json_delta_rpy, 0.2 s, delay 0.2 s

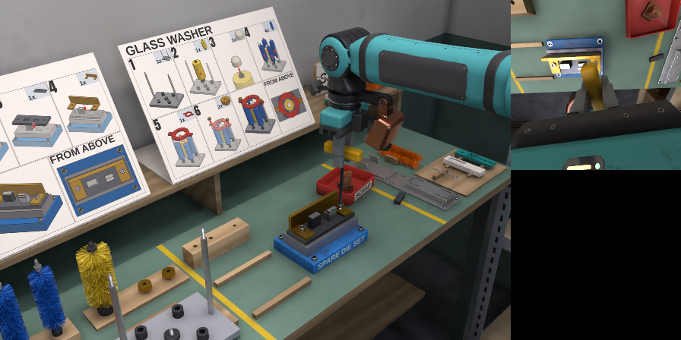R 703 -36 191, 0 0 -100, 22 -98 0, 19. Camera 18 713 749, 69 -53 -50, -62 -78 -4

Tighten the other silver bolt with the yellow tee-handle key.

{"arm": {"position": {"x": 0.2, "y": 0.6, "z": 0.0}, "rotation": {"roll": 0.2, "pitch": 0.0, "yaw": 24.0}, "grip": 0.00}}
